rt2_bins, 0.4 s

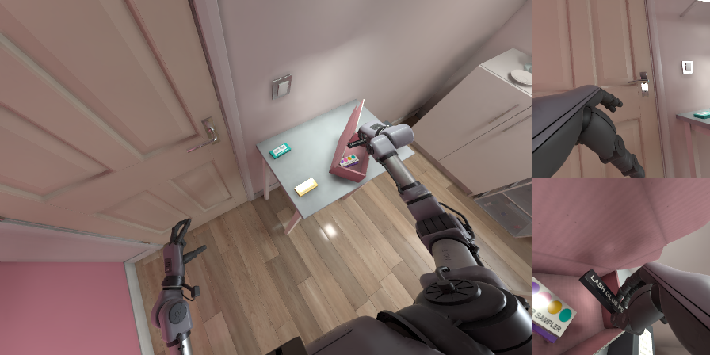R 502 -651 109, 4 -35 -94, 100 -4 6, 18, tips 15 30 124, 22 62 125, 5 62 125, -12 43 55, -28 40 50. L 401 174 113, 55 -56 -62, -79 -13 -59, 96, tips 15 12 123, 26 -105 124, 5 -106 125, -11 -40 66, -27 -38 60. Base. Camera 216 -25 783, 39 -17 -90, -41 -91 0

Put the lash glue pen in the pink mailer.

0 128 128 95 128 128 128 249 128 128 128 128 128 128 128 128 128 128 128 128 128 128 128 128 128 128 128 128 128 0 128 128 128 128 128 128 128 128 128 128 128 128 128 128 128 128 128 128
